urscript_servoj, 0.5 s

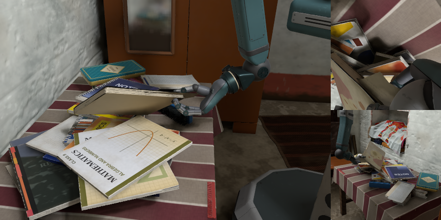R joints -67 73 123 -82 -153, 281 439 734, 63 76 15, -23 37 -90, 9, tips 26 36 123, 20 62 126, 4 58 123. Torso joints 618. Camera -323 965 1122, 69 -55 -47, -62 -78 0
servoj([-1.1624, 1.2820, 2.1539, -1.4318, -2.6747])
rq_move(231)
set_thumb([0.026, 0.036, 0.123])
set_index([0.020, 0.062, 0.126])
set_middle([0.004, 0.058, 0.123])
set_torso([0.618])

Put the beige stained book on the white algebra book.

servoj([-1.2665, 1.3147, 2.1314, -1.3553, -2.7766])
rq_move(255)
set_thumb([0.020, 0.065, 0.109])
set_index([0.019, 0.035, 0.114])
set_middle([0.004, 0.053, 0.121])
